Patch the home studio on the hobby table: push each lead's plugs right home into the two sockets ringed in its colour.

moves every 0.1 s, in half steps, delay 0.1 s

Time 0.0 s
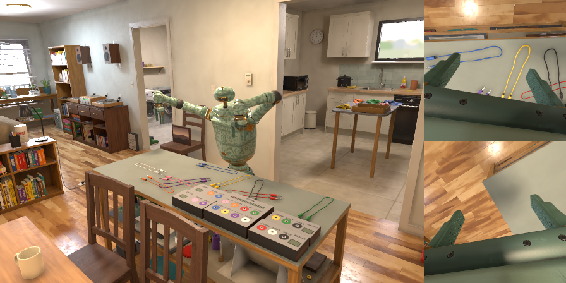C517 R387628844499600501554501416110e424599901 L540631713500600499554500416110e606568742

hold
R502498501 L502500501 B501499500
B503498500
B506496500
B509494500
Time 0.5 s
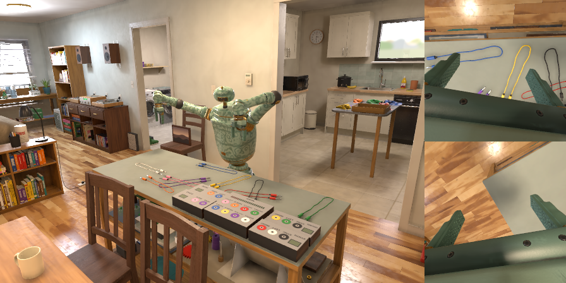C517 R386628845499600501554501416110e424599901 L539631713500600499554500416110e605568742

B511492500
B514490500
B517488501
B519486501
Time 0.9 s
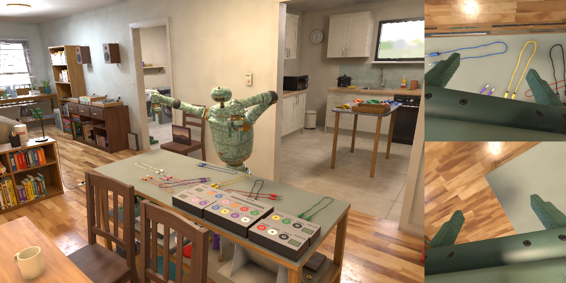C517 R379628845499600501554501416110e418599901 L533631713500600500554500416110e599568743

B521485500
B522484500
R500500500 L500498500 B523483500
B525482501
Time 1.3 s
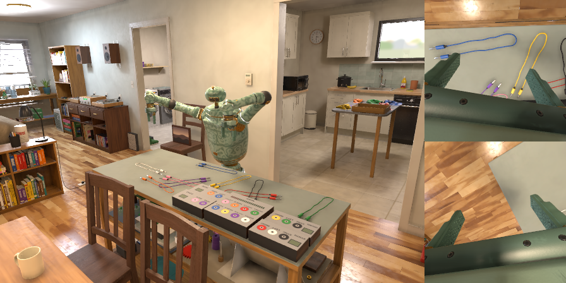C517 R368628845499600501554501416110e407599902 L521631714500600500554500416110e588568743

B526482501
B526481501
B526481500
B526481500
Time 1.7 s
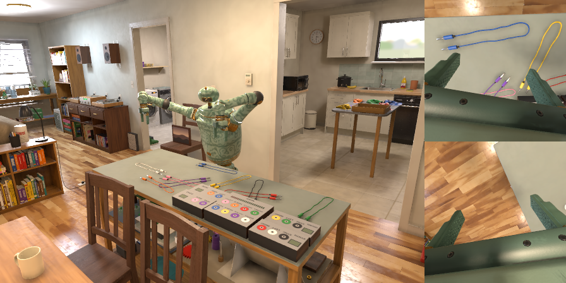C517 R354628845500600501555501416110e393599902 L508631714500600500554500416110e575568744

B526482500
B524483501
B523483501
B522484500
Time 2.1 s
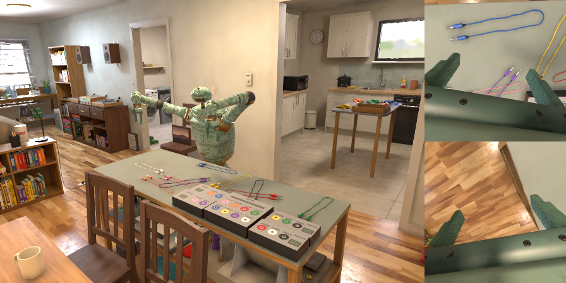C517 R340629846500600501555501416110e379599902 L494631715500600500554500416110e561568745

B520486500
B518487500
B515489500
B513491500
